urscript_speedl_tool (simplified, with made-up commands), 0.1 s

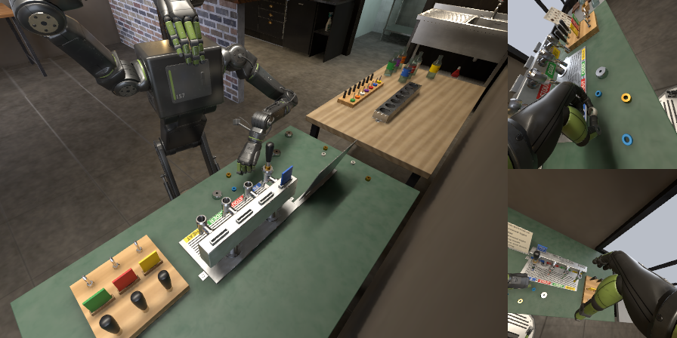R -153 228 667, 0 100 0, 53 0 -85, 96, tips 15 -12 123, 21 106 124, 4 106 125, -13 107 122, -28 104 102. L -14 738 763, 0 100 0, 44 0 90, 5, tips 18 -32 106, 18 -61 108, 6 -44 64, -10 -41 57, -21 -40 52. Base. Camera 1590, 2 69 73, 100 -3 0

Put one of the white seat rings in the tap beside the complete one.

right: speedl(in_tool([0.000, 0.000, 0.000, 0.00, 0.00, 0.00]), a=5)
right: rq_move(0)
right: set_thumb([0.000, 0.000, 0.000])
right: set_index([0.000, 0.000, 0.000])
right: set_middle([0.000, 0.000, 0.000])
right: set_ring([0.000, 0.000, 0.000])
right: set_little([0.000, 0.000, 0.000])
left: speedl(in_tool([0.000, -0.188, -0.126, 0.00, 0.01, -0.55]), a=5)
left: rq_move(255)
left: set_thumb([0.000, 0.000, 0.000])
left: set_index([0.000, 0.000, 0.000])
left: set_middle([0.000, 0.000, 0.000])
left: set_ring([0.000, 0.000, 0.000])
left: set_little([0.000, 0.000, 0.000])
set_base([0.000, 0.000, 0.00])
